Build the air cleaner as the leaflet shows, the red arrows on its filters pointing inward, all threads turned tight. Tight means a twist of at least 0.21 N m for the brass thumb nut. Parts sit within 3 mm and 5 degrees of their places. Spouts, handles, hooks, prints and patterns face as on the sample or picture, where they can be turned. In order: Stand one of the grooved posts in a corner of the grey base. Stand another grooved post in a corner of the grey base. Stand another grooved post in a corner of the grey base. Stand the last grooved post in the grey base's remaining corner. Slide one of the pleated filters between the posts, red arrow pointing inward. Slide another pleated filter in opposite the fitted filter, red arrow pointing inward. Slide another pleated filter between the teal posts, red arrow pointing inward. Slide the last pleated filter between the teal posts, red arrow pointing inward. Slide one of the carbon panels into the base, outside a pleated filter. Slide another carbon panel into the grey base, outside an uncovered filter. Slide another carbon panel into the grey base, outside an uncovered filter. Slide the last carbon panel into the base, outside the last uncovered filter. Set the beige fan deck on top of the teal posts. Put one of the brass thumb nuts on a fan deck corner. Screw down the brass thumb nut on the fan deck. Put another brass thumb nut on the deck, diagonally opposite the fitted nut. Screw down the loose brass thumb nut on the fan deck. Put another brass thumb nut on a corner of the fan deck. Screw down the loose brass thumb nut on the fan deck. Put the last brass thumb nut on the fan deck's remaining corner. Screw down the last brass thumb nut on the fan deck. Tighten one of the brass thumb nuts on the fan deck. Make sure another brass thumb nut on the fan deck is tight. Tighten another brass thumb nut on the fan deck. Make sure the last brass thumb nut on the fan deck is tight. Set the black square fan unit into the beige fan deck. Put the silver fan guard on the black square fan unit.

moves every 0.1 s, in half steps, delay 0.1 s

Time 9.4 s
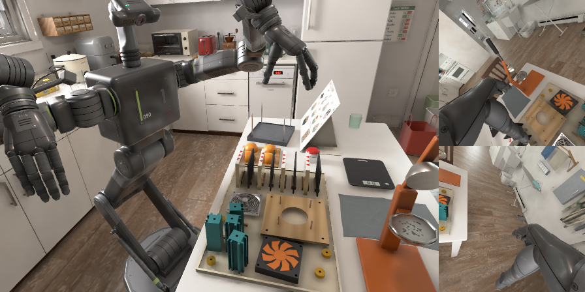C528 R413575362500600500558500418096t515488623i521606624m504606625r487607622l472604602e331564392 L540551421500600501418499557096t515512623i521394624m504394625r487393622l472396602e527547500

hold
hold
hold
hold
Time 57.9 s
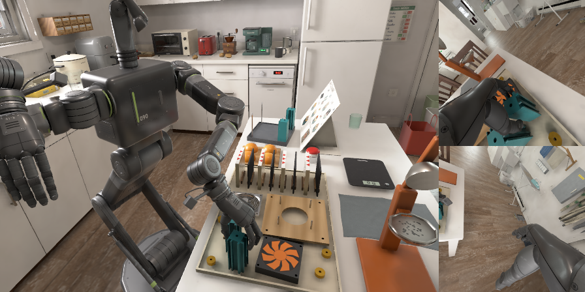C528 R411575360500600500557500418096t515488623i521606624m504606625r487607622l472604602e330564392 L506649386500600500412500548050t515486624i524421625m506421625r490459566l479461559e506589474

Lt500496500i500505500m500505500
Lt500496500i500505500m500505500
Lt500496500i500505500m500505500
Lt500496500i500505500m500505500
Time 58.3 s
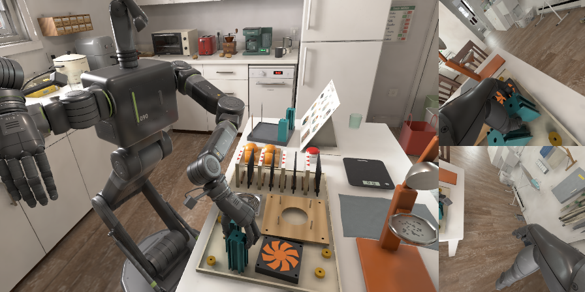C528 R411575360500600500557500418096t515488623i521606624m504606625r487607622l472604602e330564392 L506649386500600500412500548041t515482624i524426625m506425625r490459566l479461559e506589474

Lt500501500i500505500m500502500
Lt500501500i500505500m500500499
Li500505500
Li500505500
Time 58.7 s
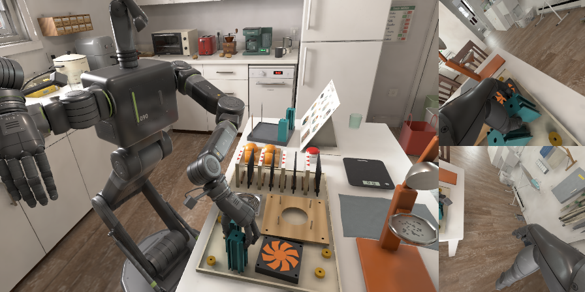C528 R411575360500600500557500418096t515488623i521606624m504606625r487607622l472604602e330564392 L506649386500600500412500548039t515483625i524432625m506426625r490459566l479461559e506589474

Li500505500
Li500503500m500499501
Lt501491499i499502499m500502500r500500499
Lt501483497i499505498m500506499r500500497l500500497
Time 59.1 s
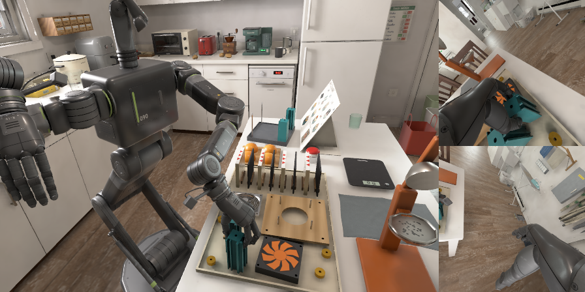C528 R411575360500600500557500418096t515488623i521606624m504606625r487607622l472604602e330564392 L506649386500600500412500548037t515482624i524434625m506426625r490459566l479461559e506589474

Lt502478495i499508497m500509497
L502484502t501481496i499510497r500500497
L502456502t502481496i498511497m500509497r500500497l501499498
L502424500l501499498
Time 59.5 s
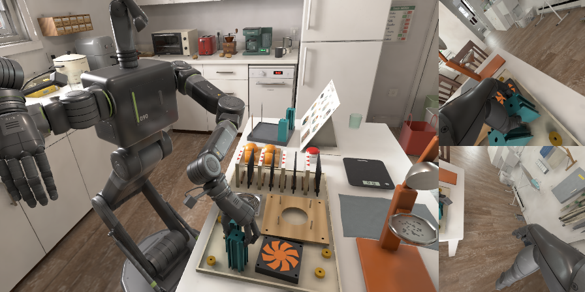C528 R411575360500600500557500418096t515488623i521606624m504606625r487607622l472604602e330564392 L506644386500600500412500548034t515480624i523434625m507427625r490459562l479460556e507588475

L500398502m499509498r500500497l501499498
L500386502i499511497l500500498e510438492
L500378502r500499497l500500498e508432493
L507386514e516426503
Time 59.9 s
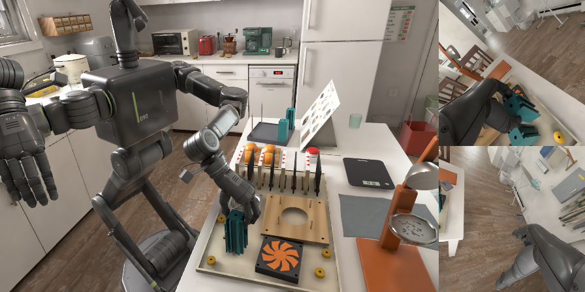C528 R411575360500600500557500418096t515488623i521606624m504606625r487607622l472604602e330564392 L506624386500600500412500548034t515480624i523434625m506427625r490459559l479460553e510576474

L518398539t501481496r500499497l500499498e533426526
L534422567e552444550
L544446590e563470569
L550466605r499499499l500499499e567486585
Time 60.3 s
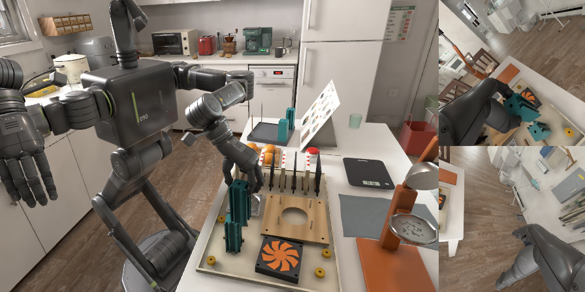C528 R411575360500600500557500418096t515488623i521606624m504606625r487607622l472604602e330564391 L511608397500600500412500548034t515480624i524434625m506427625r490458557l478459551e519565484

L552474608e562492590
L552480610e556494596
L552482608e549496601
L553482610e544498608
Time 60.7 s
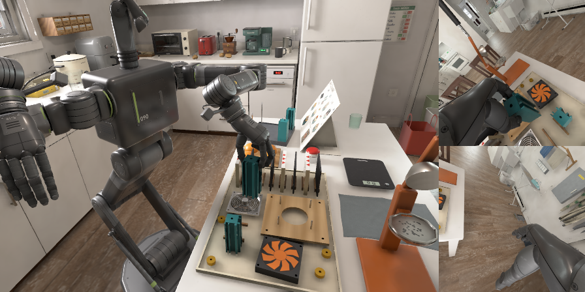C528 R411575360500600500557500418096t515488623i521606624m504606625r487607622l472604602e330564392 L522603419500600500412500548034t515480624i524434625m506427625r490458556l478458551e532564504

L552484610e534498606
L552484608e527498610
L552482608e518496613
L552484608
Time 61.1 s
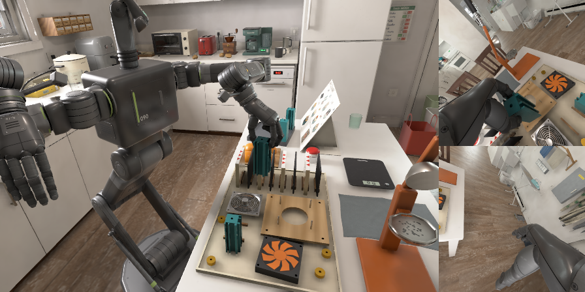C528 R411574360500600500557500418096t515488623i521606624m504606625r487607622l472604602e329564392 L532600441500600499412500548034t515480624i524434625m506427625r490458556l478458551e538564527

L552484608
L552482608
L552482608
L552484608
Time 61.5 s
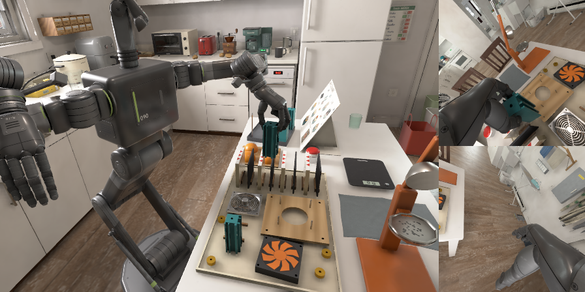C528 R411574360500600500557500418096t515488623i521606624m504606625r487607622l472604602e329564392 L543597463500600500412500548034t515480624i524434625m506427625r490458556l478458551e537565551

L552486608
L552490608
L551494603
L544506590
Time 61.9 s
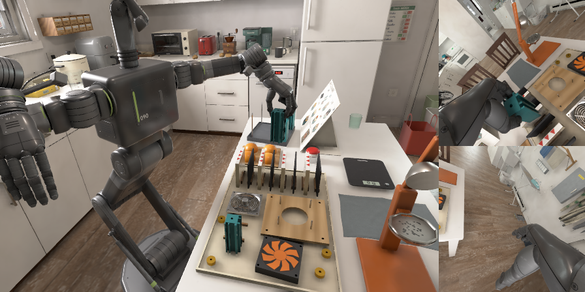C528 R411574360500600500557500418096t515488623i521606624m504606625r487607622l472604602e329564392 L554595487500600500412500548034t515480624i524434625m506427625r490458556l478458551e529566573

L534518569
L522522542
L511514517
hold
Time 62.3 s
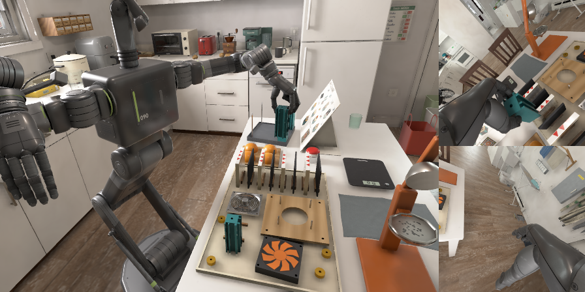C528 R411574360500600500557500418096t515488623i521606624m504606625r487607622l472604602e329564392 L558598495500600500412500548034t515480624i524434625m506427625r490458556l478458551e524568583

hold
Lt500481496r500499500
hold
hold
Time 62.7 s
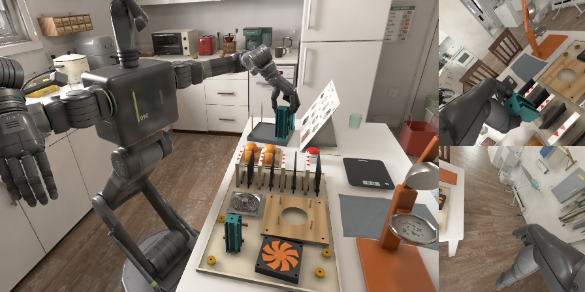C528 R411574360500600500557500418096t515488623i521606624m504606625r487607622l472604602e329564392 L557598494500600500412500548034t514480624i524435625m506427625r490457556l478458551e524568583

L502500498
L503500497
hold
hold
hold
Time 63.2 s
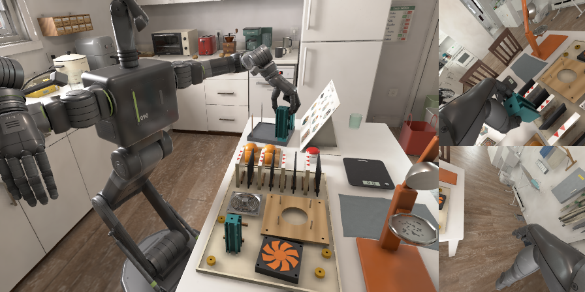C528 R411574360500600500557500418096t515488623i521606624m504606625r487607622l472604602e329564392 L558599494500600500412500548034t514480624i523435625m506427625r490457556l478458551e524568582

B500501505
B501503518
B503507536
B504510551
B505511561
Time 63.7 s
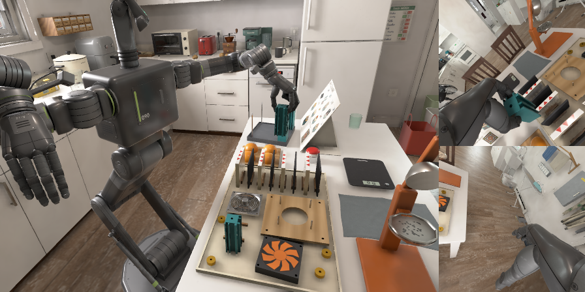C528 R425575361500600500564500423096t515488623i521606624m504606625r487607622l472604602e341564386 L559598508500600500408500539034t514480624i523435625m506427625r490457556l478458551e518568593

B505511563
B505511557
B503509545
B502505530
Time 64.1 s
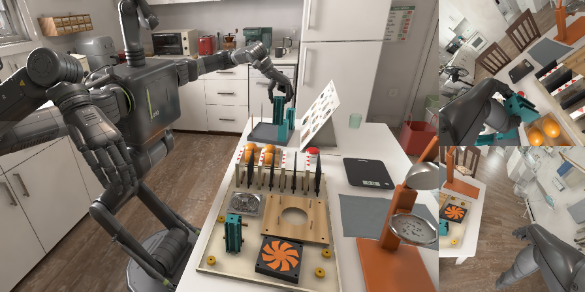C528 R452574367500600500576500435096t515488623i521606624m504606625r487607622l472604602e364564377 L559599534500600500403500523034t514480624i523435625m506427625r490457556l478458551e504568610

hold
hold
hold
hold
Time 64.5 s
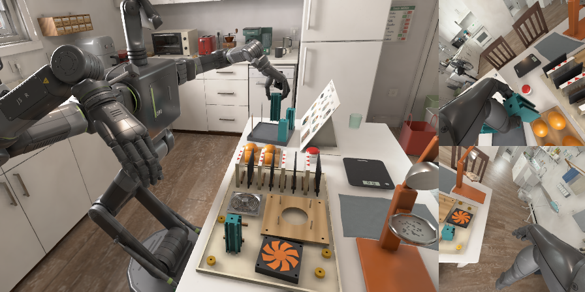C528 R455574368500600500578500437096t515488623i521606624m504606625r487607622l472604602e367564376 L558599537500600500402500522034t514480624i523435625m506427625r490457556l478458551e501568612

hold
hold
E496501
E478503
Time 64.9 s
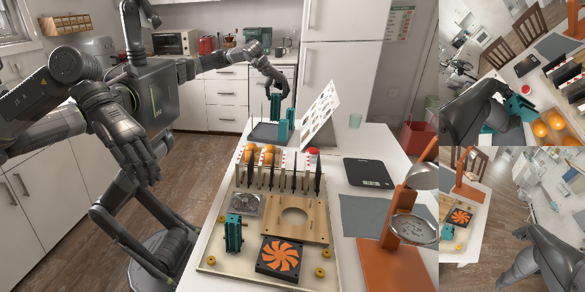C528 R455574368500600500578500437096t515488623i521606624m504606625r487607622l472604602e367564376 L558599537500600500402500522034t514480624i523435625m506427625r490457556l478458551e502568612

Lt502481496 E452505
E431507
E431507
E451505
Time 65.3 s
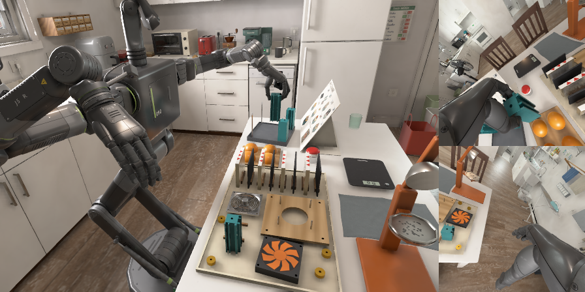C528 R454574368500600500578500437096t515488623i521606624m504606625r487607622l472604602e367564376 L558599537500600500402500522034t514480624i523435625m506427625r490457556l478458551e502568612

hold
hold
hold
hold
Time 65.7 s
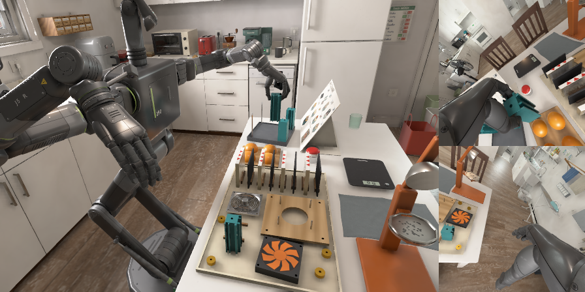C528 R455574368500600500578500437096t515488623i521606624m504606625r487607622l472604602e367564376 L558599537500600500402500522034t514480624i524435625m506427625r490457556l478458551e502568612

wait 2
L501482516
L501466539500502500500
L502464569500504500500
L502476594500506500500
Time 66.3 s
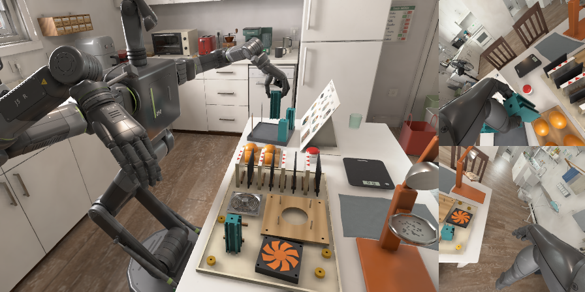C528 R455574368500600500578500437096t515488623i521606624m504606625r487607622l472604602e367564376 L558595541500600500403500523034t514480624i524435625m506427625r490457556l478458551e497567616

L501490608500506500500
L500496614500508500500
L502500614500510500500
L503504612500510500500
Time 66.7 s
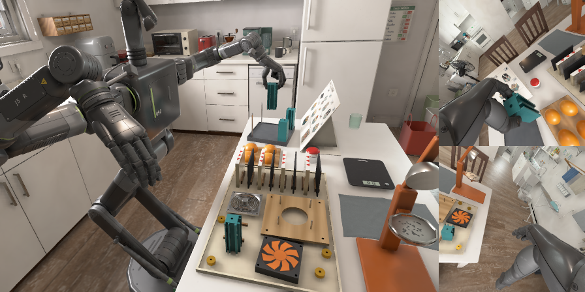C528 R454574368500600500578500437096t515488623i521606624m504606625r487607622l472604602e367564376 L558593563500600500404500528034t514480624i524435625m506427625r490457556l478458551e480566625

L503506612500508500500
L503506610500508500500
L503504610502508500500e451500514
L503504610502510500500e462504509
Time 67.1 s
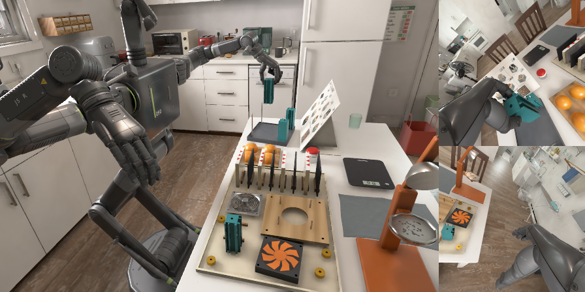C528 R454574368500600500578500437096t515488623i521606624m504606625r487607622l472604602e367564376 L558594586500600500406500533034t514480624i524435625m506427625r490457556l478458551e468565629

L503506610500510500500e468504507
L503508610500508500500e477502504
L501510610502508500500e483502503
L501514608502508500500e492502501
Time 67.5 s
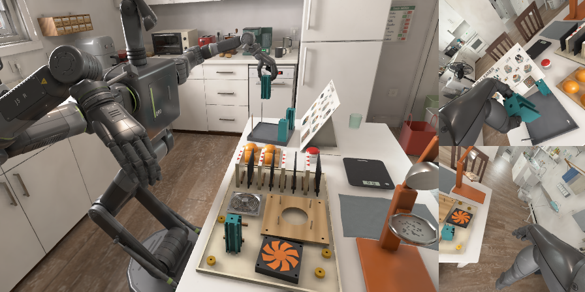C528 R454574368500600500578500437096t515488623i521606624m504606625r487607622l472604602e367564376 L558596609500600500408500539034t514480624i524435625m506427625r490457556l478458551e463566630

L501522596502508498500e502500500
L503534578e502504500
L502536547
L503534519
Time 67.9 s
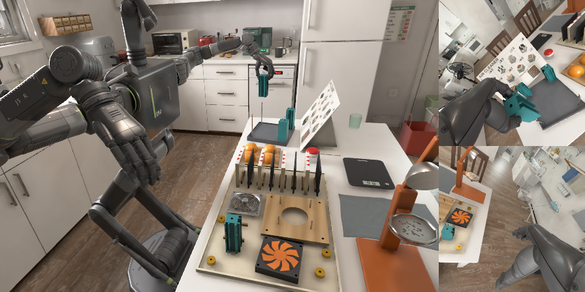C528 R455574368500600500578500437096t515488623i521606624m504606625r487607622l472604602e367564376 L558601628501600500410500543034t514480624i524435625m506427625r490457556l478458551e463566630

L502522502
L500506498
L501498496500500500500
hold
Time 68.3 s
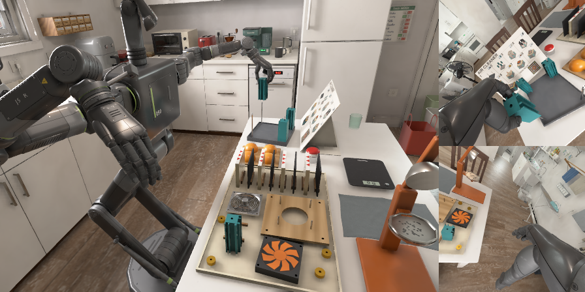C528 R455574368500600500578500437096t515488623i521606624m504606625r487607622l472604602e367564376 L558605629501600500410500543034t514480624i524435625m506427625r490457556l478458551e463566630

hold
hold
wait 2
L501496494
hold
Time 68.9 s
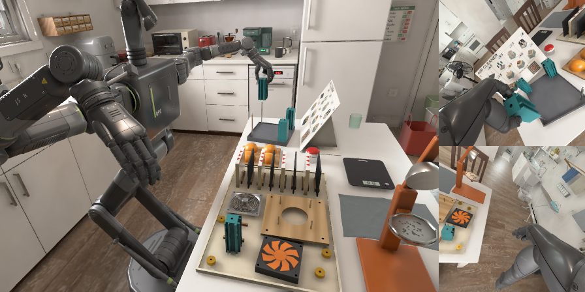C528 R455574368500600500578500437096t515488623i521606624m504606625r487607622l472604602e367564376 L558605629501600500410500543034t514480624i524435625m506427625r490457556l478458551e463566630

hold
hold
L500512500498502502500
L500524500495504503500
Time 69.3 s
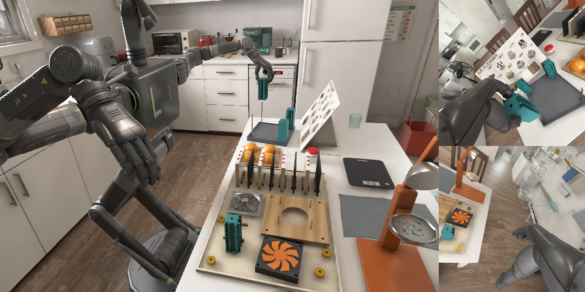C528 R454574368500600500578500437096t515488623i521606624m504606625r487607622l472604602e367564376 L558606629500600500410500543034t514480624i524435625m506427625r490457556l478458551e463566630

L500520500
hold
hold
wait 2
L502500498
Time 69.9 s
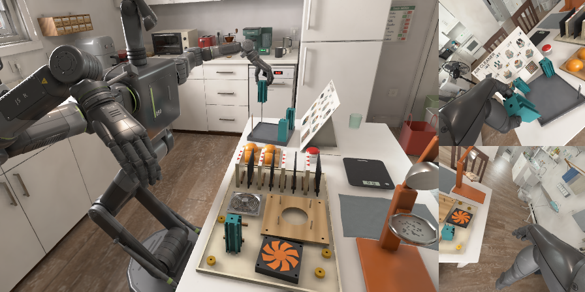C528 R454574368500600500578500437096t515488623i521606624m504606625r487607622l472604602e367564376 L558609629499600498410500545034t514480624i524435625m506427625r490457556l478458551e463566630

L502502498502502498500
L501506496t503481496
L501508496
L500510498
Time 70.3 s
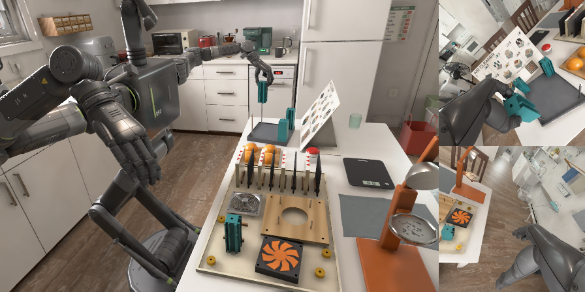C528 R454574368500600500578500437096t515488623i521606624m504606625r487607622l472604602e367564376 L558610629500600499411500545034t516481624i524435625m506428625r490457556l478458551e463566630

L502510498
L502510498
L502508498
hold
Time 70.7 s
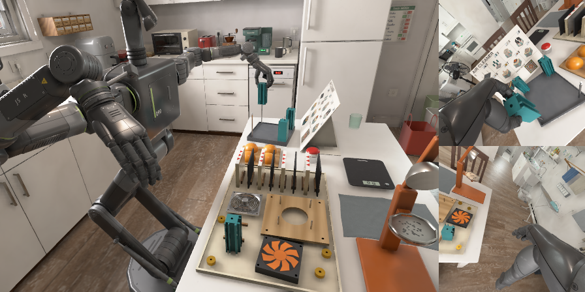C528 R455574368500600500578500437096t515488623i521606624m504606625r487607622l472604602e367564376 L558612629500600499411500545034t516481624i524435625m506428625r490457556l478458551e463566630

hold
hold
L500512498500498500500t500481496
L500528498
L500546498
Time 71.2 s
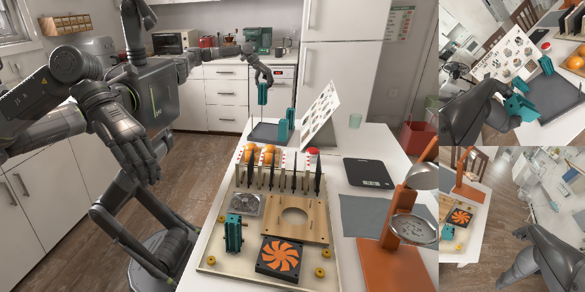C528 R454574368500600500578500437096t515488623i521606624m504606625r487607622l472604602e367564376 L558614629500600499411500545034t515481624i524435625m506428625r490457556l478458551e462566630

L503556496
L503564496
L503570496
L501572496
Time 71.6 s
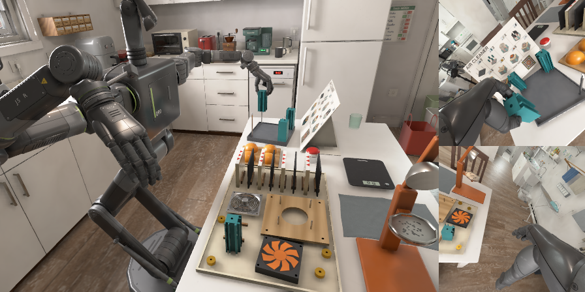C528 R455574368500600500578500437096t515488623i521606624m504606625r487607622l472604602e367564376 L558626629500600499411500545034t515480624i524435625m506428625r490457556l478458551e464567630

L501570496
L503560496
L503546496
L501528496
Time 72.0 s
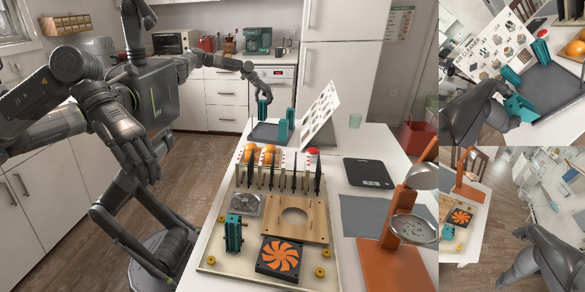C528 R455574368500600500578500437096t515488623i521606624m504606625r487607622l472604602e367564376 L558641629500600499411500545034t514481624i523435625m506428625r490457556l478458551e467568629

L501514496
L501510496
L501510496t503480496
L500510498
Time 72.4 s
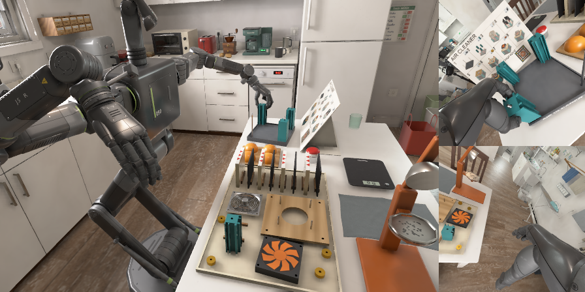C528 R455574368500600500578500437096t515488623i521606624m504606625r487607622l472604602e367564376 L558644629500600499411500545034t513481624i523435625m506428625r490457556l478458551e468568629

L500506498
L500502502
L499500504
hold
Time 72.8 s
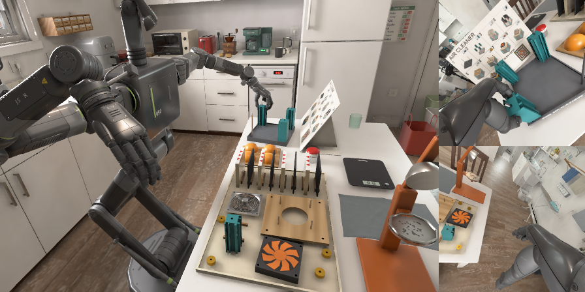C528 R455574368500600500578500437096t515488623i521606624m504606625r487607622l472604602e367564376 L558646629500600499411500545034t514481624i523435625m506428625r490457556l478458551e468568629

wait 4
L500498500
hold
hold
Lt501490499i500505499m499504499
L500498500t500501500i500501500m500501500
Li500499500m500499500
Lt500502500i500499500m500499500
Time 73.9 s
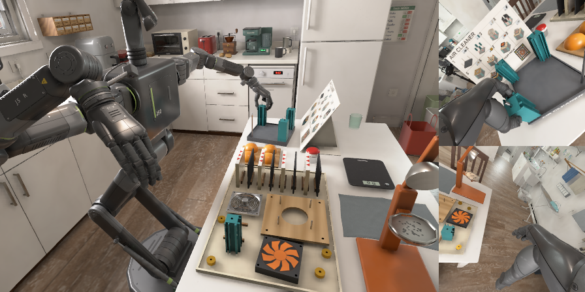C528 R455574368500600500578500437096t515488623i521606624m504606625r487607622l472604602e367564376 L558646630500600499411501545037t515482625i524433626m506426626r490457556l478458551e468568629

Lt500502500i500498500m500498500
Lt500503500i500498500m500498500
L500498498t500507499i499487499m500492499r500502503l501502502
Lt500508500i499483499m500490500r500501503l500501502
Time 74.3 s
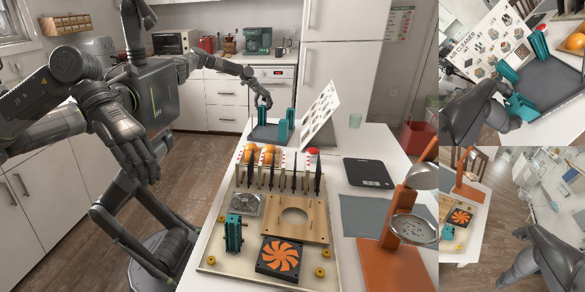C528 R454574368500600500578500437096t515488623i521606624m504606625r487607622l472604602e367564376 L558645630500600499410500545050t515487624i523424626m506420625r490458558l478459552e468568629

Lt500505500i500488500m500493500r500502506l500501504
Li500496500m500499500r500500504l500501503
Lr500500503l501502504
Lt500499500i500501500r500500502l501501503
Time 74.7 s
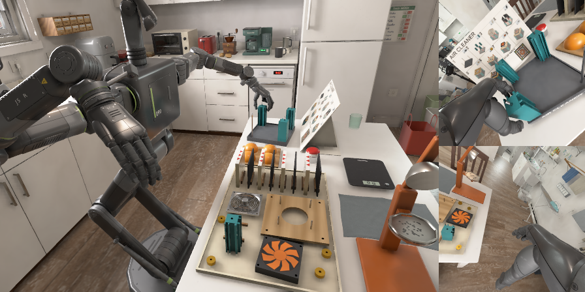C528 R455574368500600500578500437096t515488623i521606624m504606625r487607622l472604602e367564376 L558645630500600499411500545059t515490624i523416625m506416625r490459562l478460556e468568629

Lr500500502l501501504
Lr500500502l500500502
Lr500500502l500500502
hold
L502482498r500501501
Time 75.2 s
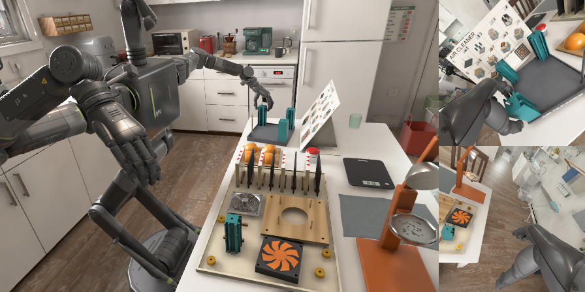C528 R454574368500600500578500437096t515488623i521606624m504606625r487607622l472604602e367564376 L558645630500600499411500545058t515490624i523417625m506416625r490459565l478461560e468568629

L500458498
L500428498
L499406496
L495406473500502500500e466500506
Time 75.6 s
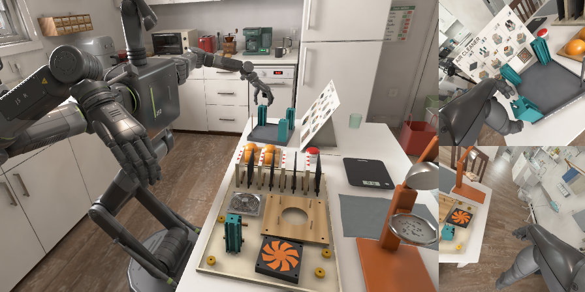C528 R454574368500600500578500437096t515488623i521606624m504606625r487607622l472604602e367564376 L558633630500600499411501545058t515490624i523417625m506416625r490460566l478461560e464567630

L485430434500504500500e462500506
L479460403500508500500
L473478388500512502500
L480490409500510502500
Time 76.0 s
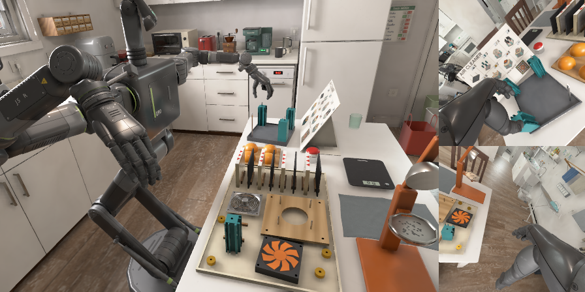C528 R454574368500600500578500437096t515488623i521606624m504606625r487607622l472604602e367564376 L553623613500600499413500549058t515490624i523417625m506416625r490460566l478461560e457566631

L490496452
L498500487
L502500500498500500500
hold
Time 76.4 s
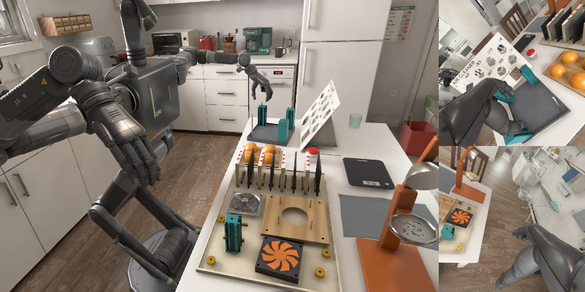C528 R455574368500600500578500437096t515488623i521606624m504606625r487607622l472604602e367564376 L552622607500600499414501551058t515490624i523417625m506416625r490460566l478461560e457565631

L502500498
L500500490500502500500
L490500454500508500500
L481502413500516500500
